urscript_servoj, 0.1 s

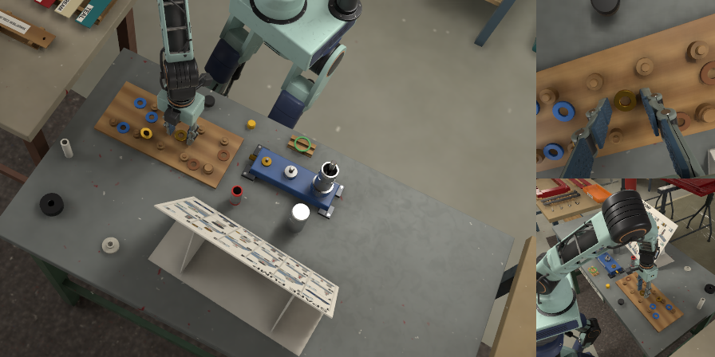R joints 38 45 51 124 -58 41 41, 422 31 32, -1 -1 -100, -22 98 -1, 46. Torso joints 354. Base. Camera 978 559 1495, -38 -18 -91, -64 75 12
servoj([0.6570, 0.7831, 0.8845, 2.1581, -1.0111, 0.7094, 0.7183])
rq_move(171)
set_torso([0.354])
set_base([0.000, 0.000, 0.0000])

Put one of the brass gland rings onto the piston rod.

rq_move(215)
